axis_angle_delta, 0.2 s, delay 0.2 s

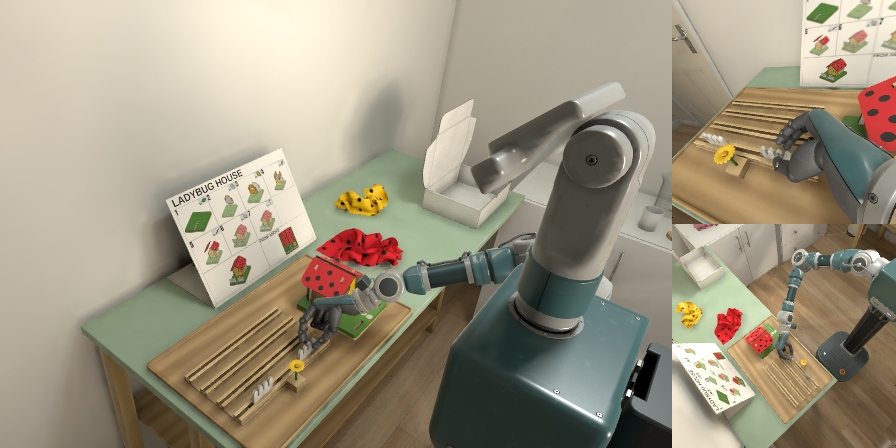R 505 -158 54, -2 71 -71, 100 3 0, 17, tips 15 32 124, 24 64 125, 6 63 125, -10 40 66, -22 39 60. Base. Camera -3 489 903, 49 -68 -54, -78 -62 7

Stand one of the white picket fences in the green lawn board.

position: 0.0 1.0 -1.1; rotation: -0.49 -0.61 -0.62 0.1; gripper: 1.3; thumb: 0.0 0.1 0.0; index: -0.1 -0.3 -0.1; middle: 0.0 -0.1 0.0; ring: 0.0 0.0 0.1; little: 0.1 0.0 0.0
base: 0.0 0.0 0.0
